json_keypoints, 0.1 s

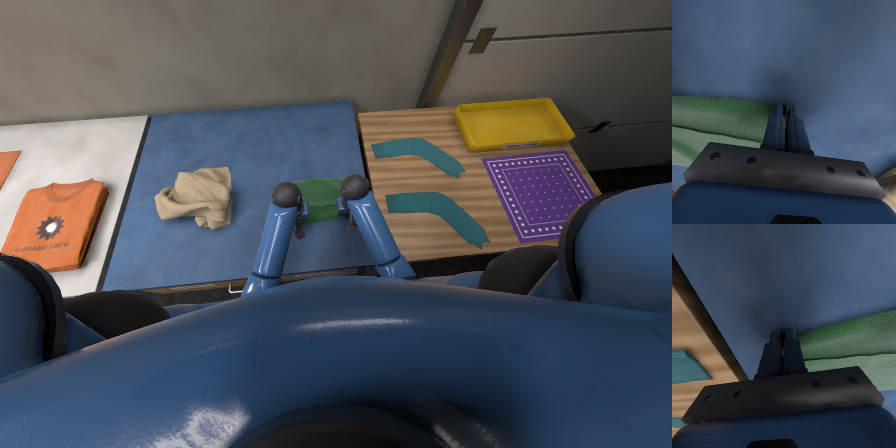R 432 -92 822, 11 0 -99, -1 100 0, 8. L 427 94 822, 11 1 -99, -1 100 0, 8. Base. Head -6 67. Camera 88 -6 1571, 38 -4 -92, -11 -99 0
{"right": {"points": [418.5, -92.0, 941.6, 432.0, -105.9, 822.4, 431.7, -78.1, 822.3]}, "left": {"points": [414.3, 92.9, 941.3, 427.1, 107.3, 822.0, 427.3, 79.8, 821.9]}, "base": [0.0, 0.0, 0.000], "head": [-0.106, 1.174]}

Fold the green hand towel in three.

{"right": {"points": [418.7, -91.9, 957.1, 432.2, -104.4, 837.8, 432.0, -79.5, 837.8]}, "left": {"points": [414.0, 93.0, 956.7, 426.9, 105.8, 837.5, 427.0, 81.4, 837.4]}, "base": [0.1, 0.0, 0.000]}
